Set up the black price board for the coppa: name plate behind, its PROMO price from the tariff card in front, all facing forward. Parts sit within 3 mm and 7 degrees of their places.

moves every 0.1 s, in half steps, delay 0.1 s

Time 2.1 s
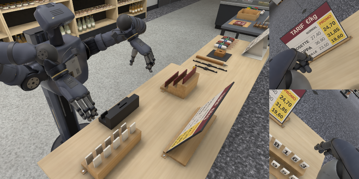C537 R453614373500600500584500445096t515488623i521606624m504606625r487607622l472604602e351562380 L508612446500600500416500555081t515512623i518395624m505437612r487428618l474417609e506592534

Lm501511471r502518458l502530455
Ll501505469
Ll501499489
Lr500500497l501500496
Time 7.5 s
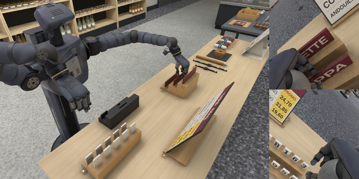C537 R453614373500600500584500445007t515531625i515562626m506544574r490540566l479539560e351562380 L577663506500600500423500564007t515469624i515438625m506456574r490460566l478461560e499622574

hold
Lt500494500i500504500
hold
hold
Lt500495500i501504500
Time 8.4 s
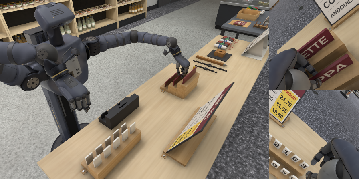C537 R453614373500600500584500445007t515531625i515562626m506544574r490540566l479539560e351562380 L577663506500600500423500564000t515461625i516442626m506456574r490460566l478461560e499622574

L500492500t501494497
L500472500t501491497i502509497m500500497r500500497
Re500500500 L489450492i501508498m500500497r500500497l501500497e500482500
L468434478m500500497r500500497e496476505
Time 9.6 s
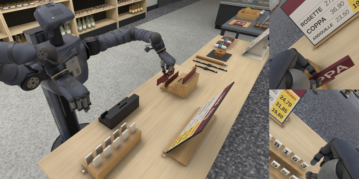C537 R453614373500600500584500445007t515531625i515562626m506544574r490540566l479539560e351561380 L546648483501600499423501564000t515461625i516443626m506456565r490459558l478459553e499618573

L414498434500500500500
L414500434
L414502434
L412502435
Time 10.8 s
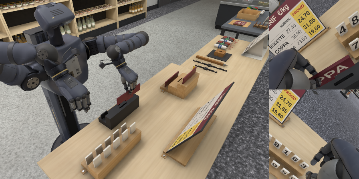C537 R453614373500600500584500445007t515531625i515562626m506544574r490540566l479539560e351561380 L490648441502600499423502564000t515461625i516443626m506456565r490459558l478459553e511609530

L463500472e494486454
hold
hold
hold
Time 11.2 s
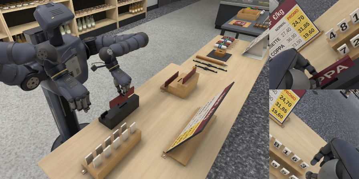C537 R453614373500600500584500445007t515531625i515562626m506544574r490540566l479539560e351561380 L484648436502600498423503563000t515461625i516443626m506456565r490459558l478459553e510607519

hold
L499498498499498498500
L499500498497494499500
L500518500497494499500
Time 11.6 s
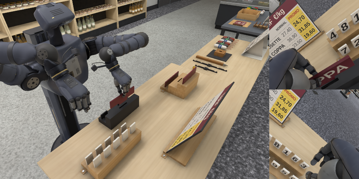C537 R453614373500600500584500445007t515531625i515562626m506544574r490540566l479539560e351561380 L484648436502600498422503562000t515461625i516443626m506456565r490459558l478459553e510607519

L500534500499496498500
L500526500
L500510500
hold
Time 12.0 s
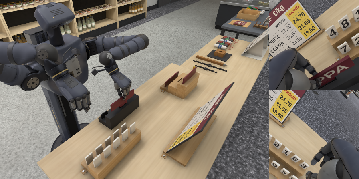C537 R453614373500600500584500445007t515531625i515562626m506544574r490540566l479539560e351561380 L484653436503600497420504560000t515461625i516443626m506456565r490459558l478459553e510609518

hold
L500502500
L500506500498498501500
L500508500
L500508500
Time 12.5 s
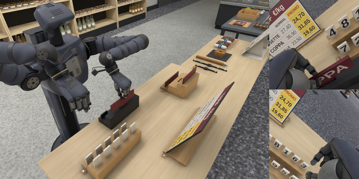C537 R453614373500600500584500445007t515531625i515562626m506544574r490540566l479539560e351561380 L484654436503600496420504560000t515461625i516443626m506456565r490459558l478459553e510610518

L498510501
L498514501
L500514500
L500514500
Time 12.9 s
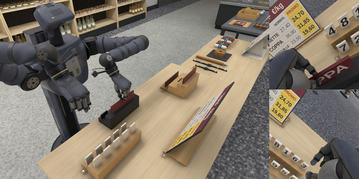C537 R453614373500600500584500445007t515531625i515562626m506544574r490540566l479539560e351561380 L484656436503600496420505560000t515461625i516443626m506456565r490459558l478459553e511612518

hold
Lt502492497r500499499
hold
hold
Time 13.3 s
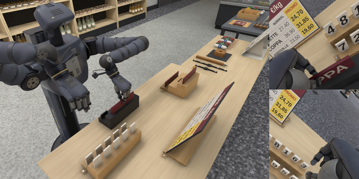C537 R453614373500600500584500445007t515531625i515562626m506544574r490540566l479539560e351561380 L484658436503600496420505560000t515461624i516443626m506456565r490458558l478459552e511613518

L500502500t501496499i501504499
Lt500500501i500499500r500501500
Lt500501500i500498500
Lt500503500i499497500
Lt500504500i499496500
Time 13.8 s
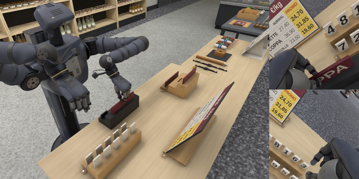C537 R453614373500600500584500445007t515531625i515562626m506544574r490540566l479539560e351561380 L484658436503600496420505560000t515462625i516442626m506456565r490459558l478459552e511613518

Lt500507500i499495500m500500502r500500502l500500502
Li500497500m500501505r500502503
Lm500500504r500501506l501503503
Lm500499504l501502503
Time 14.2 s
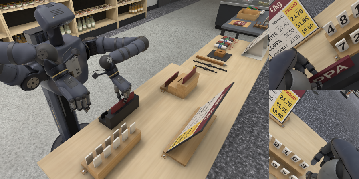C537 R453614373500600500584500445007t515531625i515562626m506544574r490540566l479539560e351561380 L484658436503600496420505560006t515468625i515437626m507456567r490459559l478459554e511613518

Lm500499504l501501503
L500490500m500500502r500500502l500500502
L501474502m500500502r500500502l500500502
L507452505m500500502l500500502
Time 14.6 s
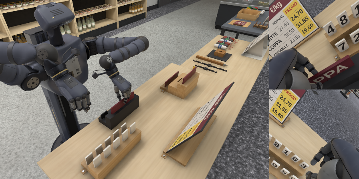C537 R453614373500600500584500445007t515531625i515562626m506544574r490540566l479539560e351561380 L484658436503600496420504560008t515469625i516437626m507456572r490460564l479461557e511612518

L519432515
L537426528501500502500e497464547
L557434540503498501500e499470568
L569446550
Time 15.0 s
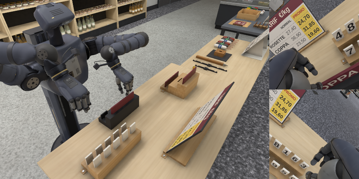C537 R453614373500600500584500445007t515531625i515562626m506544574r490540566l479539560e351561380 L488645439502600497420504560008t515469625i516437626m507456574r490460566l479461559e510606524

L576456555501498502500
L580462558501496502500
L580466558
L580470558503498501500
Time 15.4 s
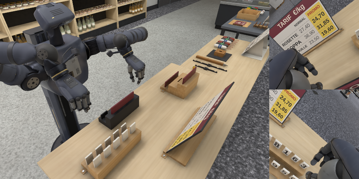C537 R453614373500600500584500445007t515531625i515562626m506544574r490540566l479539560e351561380 L504635450502600498419503558008t515469625i516437626m507456574r490460566l479461559e510605541

L581470557503496501500
L580470558e484500556
L580470558501498502500
L579472556501498502500
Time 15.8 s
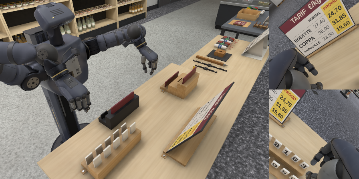C537 R453614373500600500584500445007t515531625i515562626m506544574r490540566l479539560e351561380 L521628463501600499417501556008t515469625i516437626m507456574r490460566l479461559e507607554

L576474555502498499500
L565478547502498499500
L551482537
L533488524
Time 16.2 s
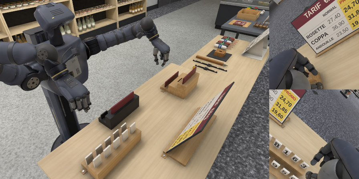C537 R453614373500600500584500445007t515531625i515562626m506544574r490540566l479539560e351562380 L537622474500600500417500555008t515469625i516437626m507456574r490460566l479461559e504608561

L514494511
hold
hold
hold
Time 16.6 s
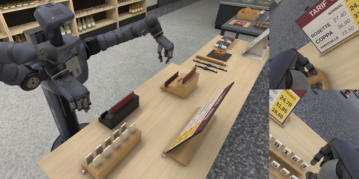C537 R453614373500600500584500445007t515531625i515562626m506544574r490540566l479539560e351561380 L542621478500600500417500555008t515469625i516437626m507456574r490460566l479461559e504608562

hold
hold
R495498496500502500500
R489494488501504497500
R481488476500508496500
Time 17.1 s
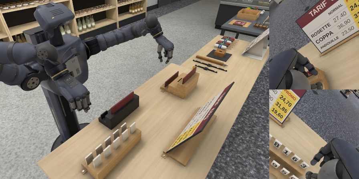C537 R452614373500600500583500445007t515531625i515562626m506544574r490540566l479539560e351562380 L542621478500600500417500555008t515469625i516437626m507456574r490460566l479461559e504608562

R475486468500512496500
R466484461502514495500e465510502
R460482453503516492500e457514504
R453480448503520489500e450522503
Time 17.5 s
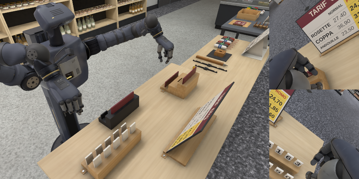C537 R447611367504600501579498438007t515531625i515562626m506544574r490540566l479539560e345564380 L542621478500600500417500555008t515469625i516437626m507456574r490460566l479461559e504608562

R445482445503522489500e446528501
R439486444506522490500e445534497
R436492445510524488500e444542495
R436498445511524486500e444550495
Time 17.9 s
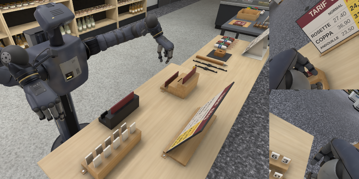C537 R436607355512599503568494427007t515531625i515562626m506544574r490540566l479539560e333570380 L542621478500600500417500555008t515469625i516437626m507456574r490460566l479461559e504608562

R437506447511522487500e445556494
R438514451514522488500e451562492
R444522457516520487500e458568488
R456530462518516486500e466572486
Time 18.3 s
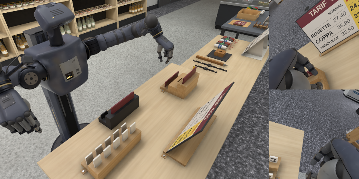C537 R423608344524597510554495416007t515531625i515562626m506544574r490540566l479539560e322583378 L542621478500600500417500555008t515469625i516437626m507456574r490460566l479461559e504608562

R467538467519512488500e476578481
R479546473518510491500e488578477
R493552479517506494500e500576473
R511556486515500494500e513576469 L500500500
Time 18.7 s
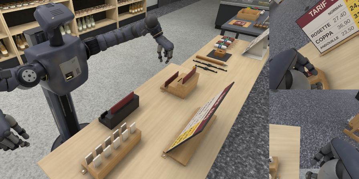C537 R416616337534592520545502411007t515531625i515562626m506544574r490540566l479539560e316599374 L541621478500600500417500555008t515469625i516437626m507456574r490460566l479461559e504608562

R527558491512494498500e526574464
R541556497507490501500e540566459
R555552505504486503500
R565546513501484506500e561550462
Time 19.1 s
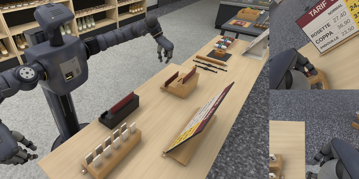C537 R421628335536589530548510413007t515531625i515562626m506544574r490540566l479539560e321615367 L541621477500600500417500555008t515469625i516437626m507456574r490460566l479461559e504608562

R571540520497482508500
R575530522493480508500e577536462
R575522527489480510500e567498472 Le501506497
R572510530486482512500e567482477 Le498496501
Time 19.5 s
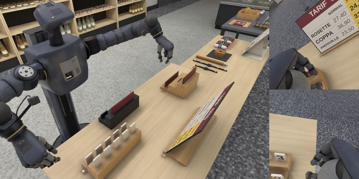C537 R436637339527591533559512420007t515531625i515562626m506544574r490540566l479539560e336625358 L541621478500600500417500555008t515469625i516437626m507456574r490460566l479461559e504608562

R566504531483482511500e568484478
R562500529481482512500e566482484 Le497496504
R556494525480484510500e562476488
R549490524480486510500e554472492
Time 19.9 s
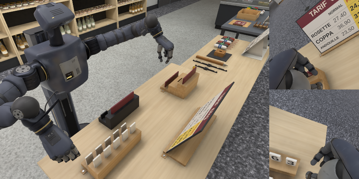C537 R450639345514596524569508428007t515531625i515562626m506544574r490540566l479539560e351621354 L541621478500600500417500555008t515469625i516437626m507456574r490460566l479461559e503607562

R541490524480488510500e549472495
R534488518480490510500e544472498
R530488514481492507500e538470500
R523488510485494506500e528472501
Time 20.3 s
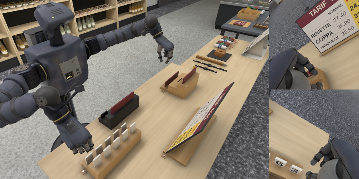C537 R459637349505599511575504434007t515531625i515562626m506544574r490540566l479539560e362615353 L542621478500600500417500555008t515469625i516437626m507456574r490460566l479461559e503607562

R518488509488494504500e519478502
R513490507491496505500e519486502
R507494505493498504500e514490502
Re503494501
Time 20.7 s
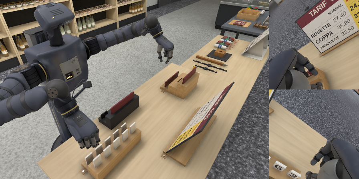C537 R463634351500600502577501437007t515531625i515562626m506544574r490540566l479539560e367610353 L541621478500600500417500555008t515469625i516437626m507456574r490460566l479461559e503607562

hold
hold
hold
hold
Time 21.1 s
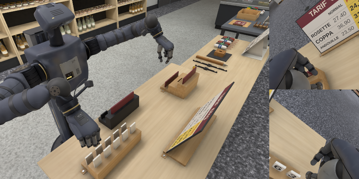C537 R463634351500600500577500437007t515531625i515562626m506544574r490540566l479539560e368609353 L541621478500600500417500555008t515469625i516437626m507456574r490460566l479461559e503607562

R500524500
R500548500
R500560500
R500554500
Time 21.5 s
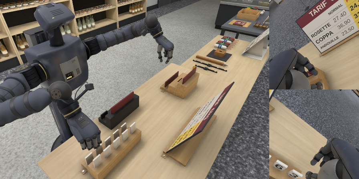C537 R463639351500600500578500437007t515531625i515562626m506544574r490540566l479539560e367612353 L542621478500600500417500555008t515469625i516437626m507456574r490460566l479461559e503607562

R500534500
hold
hold
hold
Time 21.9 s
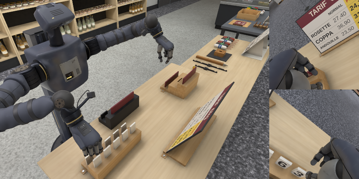C537 R463647351500600500577500437007t515531625i515562626m506544574r490540566l479539560e366614352 L542621478500600500417500555008t515469625i516437626m507456574r490460566l479461559e503607562

hold
R497516499
R497534499
R498548501
R500552500
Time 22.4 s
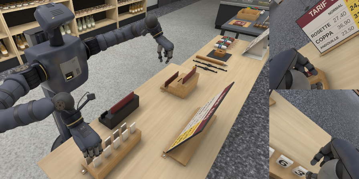C537 R463650351500600500577500437007t515531625i515562626m506544574r490540566l479539560e365616352 L542621478500600500417500555008t515469625i516437626m507456574r490460566l479461559e503607562

R500546500
R500534500
R498520501
hold
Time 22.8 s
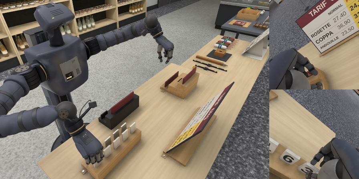C537 R463660351500600500577500437007t515531625i515562626m506544574r490540566l479539560e364619352 L542621477500600500417500555008t515469625i516437626m507456574r490460566l479461559e503607562

hold
hold
Rt500506500i501494500
hold
Rt500506500i501494500
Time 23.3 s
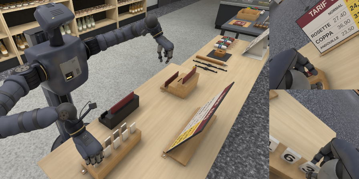C537 R463660351500600500577500437003t515534625i516559626m506544574r490540566l479539560e364620352 L542621478500600500417500555008t515469625i516437626m507456574r490460566l479461559e503607562

Rt500505500i501494500
Rt500501499i500498499
Rt501505498i501494497m500500499r500500499l500500499
R500490500t501506498i501493497m500500497r500500497l501500497e496490500
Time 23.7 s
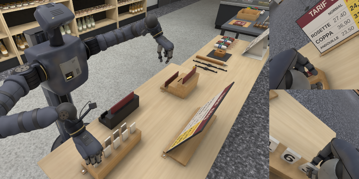C537 R463660351500600500577500437000t515536625i516555627m506544574r490540566l479539560e364619352 L542621478500600500417500555008t515469625i516437626m507456574r490460566l479461559e503607562

R500474500t500510498i501492497
R500448504m500500497r500500497
R501424511t500508498m500500497r500500497l500500498
R506412524t501507498m500500497l500500498
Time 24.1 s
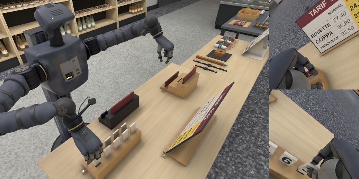C537 R463653351500600500577500437000t515538625i516556626m506544571r490540563l479539557e364617352 L541621477500600500417500555008t515469625i516437626m507456574r490460566l479461559e503607562

R510412545499500498500
R514426567m500500497r500501498l500501498e539464505
R519446585e547462507
R523468596e556468509
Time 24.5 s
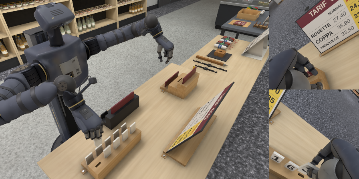C537 R465635362501600500577499437000t515538625i516556626m506544567r490540560l479540554e370610353 L541621477500600500417500555008t515469625i516437626m507456574r490460566l479461559e503607562

R523486601e560474512
R522496603
R522504603
R522506603
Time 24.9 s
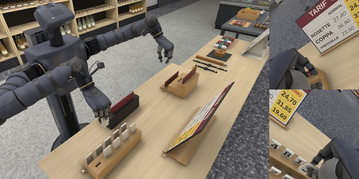C537 R470633384501600499577499437000t515538625i516556626m506544566r490541559l478540554e383604355 L542621478500600500417500555008t515469625i516437626m507456574r490460566l479461559e503607562

R522508603500500500500
R522508603e577476535
R523506601e577476541
R521506602499498498500e579480549
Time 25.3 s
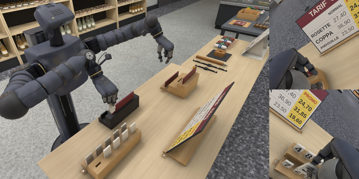C537 R475634407501600499577499437000t515538625i516556626m506544566r490541559l478540554e400600362 L542621477500600500417500555008t515469625i516437626m507456574r490460566l479461559e503607562

R522506603e578480554
R522506603e572466564
R524506603e565456572
R522506603e557452581
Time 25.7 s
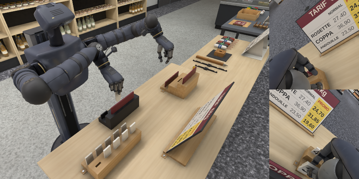C537 R480636429502600498578498437000t515538625i516556626m506544566r490541559l478540554e416594374 L542621477500600500417500555008t515469625i516437626m507456574r490460566l479461559e503607562

R521508602e553456585
R520506600e552472583
R520506595e551488582
R518506583e539490575
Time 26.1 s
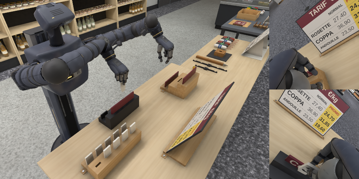C537 R484637451501600498578498437000t515538625i516556626m506544566r490541559l478540554e428586392 L542621478500600500417500555008t515469625i516437626m507456574r490460566l479461559e503607562

R513504565e521478563
R508502541501500497500e507476544
R502500517
hold
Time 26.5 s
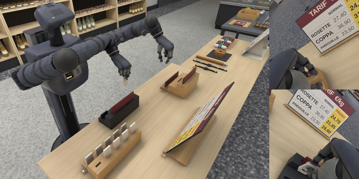C537 R487638463502600498578497437000t515538625i516556626m506544566r490541559l478540554e434582406 L542621478500600500417500555008t515469625i516437626m507456574r490460566l479461559e503607562

hold
hold
hold
R500518500501502502500
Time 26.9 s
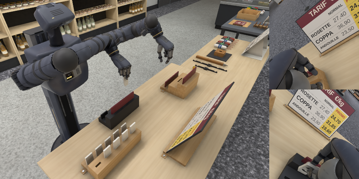C537 R487638463502600499578497437000t515538625i516556626m506544566r490541559l478540554e434582406 L542621478500600500417500555008t515469625i516437626m507456574r490460566l479461559e503607562

R499538498502504504500
R501562497503506505500
R501576497505508506500
R501582497505506504500e526562493
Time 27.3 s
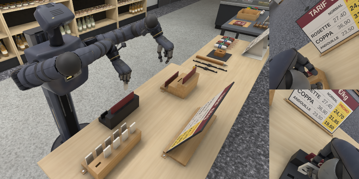C537 R487648463499600500576501434000t515538625i516556626m506544566r490541559l478540554e436586406 L542621478500600500417500555008t515469625i516437626m507456574r490460566l479461559e503607562

R499578498e527578491
R498564501e522576491
R500548500500500500500e513552495
R500524500
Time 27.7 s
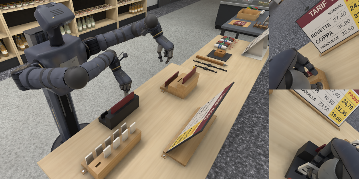C537 R487663463498600502574503433000t515538625i516556626m506544566r490541559l478540554e441601404 L542621477500600500417500555008t515469625i516437626m507456574r490460566l479461559e503607562

R498508501
hold
hold
R499500498
R499502498
